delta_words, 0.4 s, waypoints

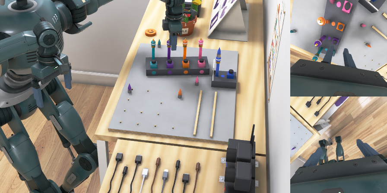R -288 878 1211, 0 100 0, -60 0 -80, 110. L 106 1009 1731, -1 100 1, 14 1 -99, 32. Base. Camera 1967, 0 59 81, 100 1 0

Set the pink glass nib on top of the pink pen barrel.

R right 0 L right 99 down 95 near 82 ccw 24 tipright 1 B500500500
